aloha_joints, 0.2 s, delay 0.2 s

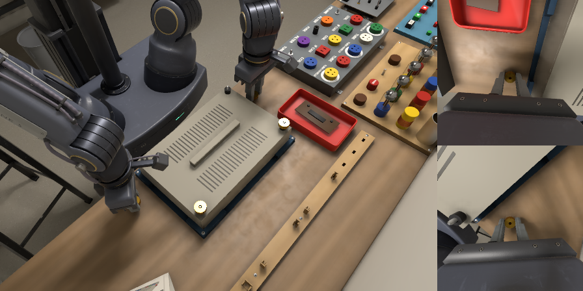R joints -11 10 -5 127 -26 48 -31, 332 -210 17, 0 0 -100, 82 -57 0, 23. L joints 18 12 29 126 -34 52 33, 335 203 16, 0 0 -100, 0 -100 0, 24. Torso joints 405. Base. Camera 664 -270 639, -39 39 -84, 74 67 -3
[0.320, 0.217, 0.501, 2.205, -0.587, 0.902, 0.581, 0.22, -0.191, 0.175, -0.089, 2.214, -0.454, 0.843, -0.538, 0.20, 0.405, 0.000, 0.000, 0.000]

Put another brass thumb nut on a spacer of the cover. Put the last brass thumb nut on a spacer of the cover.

[0.251, 0.091, 0.473, 2.126, -0.447, 1.057, 1.040, 0.16, -0.178, 0.066, 0.002, 2.132, -0.403, 1.046, -1.192, 0.16, 0.405, 0.000, 0.000, 0.000]
